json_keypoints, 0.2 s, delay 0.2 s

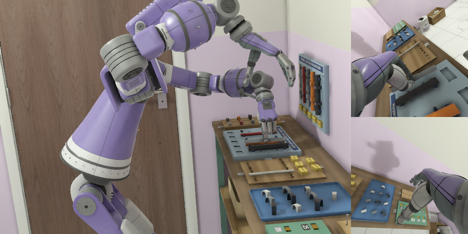R 423 -414 359, 0 0 -100, 96 -29 0, 96, tips 15 -12 123, 21 106 124, 4 106 125, -13 107 122. L 502 64 53, 0 0 -100, 1 100 0, 2, tips 15 -34 124, 17 -57 126, 6 -45 63, -10 -43 56. Base. Camera 154 -1756 626, 1 97 -25, 100 -3 -8
{"right": {"points": [422.2, -414.3, 478.8, 367.1, -396.9, 358.7, 478.0, -430.8, 358.9], "thumb": [15.0, -12.0, 123.1], "index": [21.1, 105.6, 124.2], "middle": [4.0, 106.3, 125.3], "ring": [-12.5, 106.7, 121.6]}, "left": {"points": [501.5, 64.4, 172.9, 501.6, 75.1, 52.8, 501.5, 53.1, 52.9], "thumb": [15.1, -34.0, 124.2], "index": [16.8, -57.1, 125.8], "middle": [6.4, -44.8, 62.9], "ring": [-10.2, -43.1, 55.7]}, "base": [0.0, 0.0, 0.000]}

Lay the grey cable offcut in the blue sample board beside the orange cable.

{"right": {"points": [422.2, -414.0, 478.9, 367.0, -396.7, 358.8, 477.9, -430.7, 359.0], "thumb": [14.9, -12.0, 123.1]}, "left": {"points": [511.7, 163.3, 172.3, 511.4, 173.4, 52.3, 511.3, 153.4, 52.3], "thumb": [16.5, -48.9, 119.2], "index": [18.8, -42.3, 119.8], "middle": [6.3, -44.3, 63.1], "ring": [-10.1, -42.4, 56.4]}, "base": [0.1, 0.2, 0.000]}
